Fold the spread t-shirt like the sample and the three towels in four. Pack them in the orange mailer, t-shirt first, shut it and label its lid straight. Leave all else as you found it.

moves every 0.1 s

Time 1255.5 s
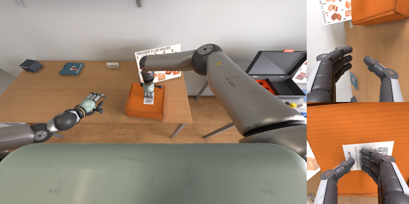C560 R493666365500600506491506401014t500483645i523515647m500515647r477515647e546557323 L419636332521556580486583446026t500523645i523479646m500479647r477479646e355546243 E500560

R502494497i500504501
R501491493i500500501r500500499
R500493488i500498499m500499499r500499499
R499497483i500497499
R500502484
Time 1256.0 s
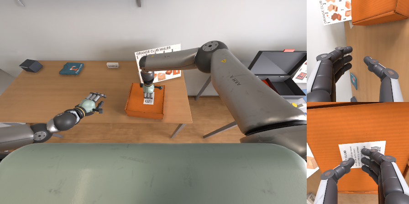C560 R493664360500600507491507401014t500483645i523516647m500515647r477515646e549555324 L419636332521556580486583446026t500523645i523479646m500479647r477479646e355546243 E500560

R501506490
R500507495i500499500
R500505497
R501503498
R501502499
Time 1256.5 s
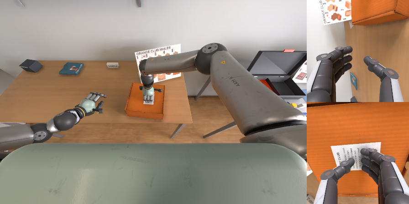C560 R493667358500600507491507401013t500483645i523515646m500514646r477515646e550557324 L419636332521556580486583446026t500523645i523479646m500479647r477479646e355546243 E500560

R501503499
hold
R502500500
R502497500m500501501
R501493497
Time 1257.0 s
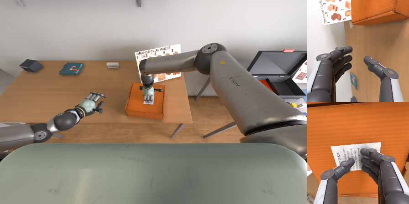C560 R493666358500600506491506401013t500483645i523515647m500514646r477515646e550557324 L419637332521556580486583446026t500523645i523479646m500479647r477479646e355546243 E500560

R500491492
R501493488
R500498484
R500502485
R500505490
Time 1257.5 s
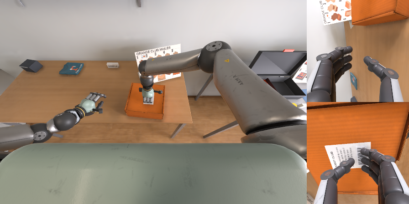C560 R492665352500600507491507401014t500483645i523515647m500515647r477515646e552556324 L419636332521556580486583446026t500523645i523479646m500479647r477479646e355546243 E500560

R500506495
R500506497
R501504498
R502502499
R502503499
